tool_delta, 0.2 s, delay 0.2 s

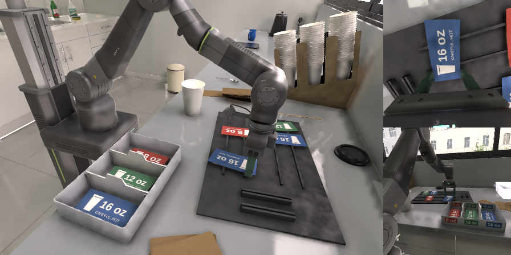R 187 423 466, 0 100 0, 39 0 92, 69. Base. Camera 448, 2 55 83, 100 -4 0

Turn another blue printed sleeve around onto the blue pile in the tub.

R500500486500500501497 B500500500
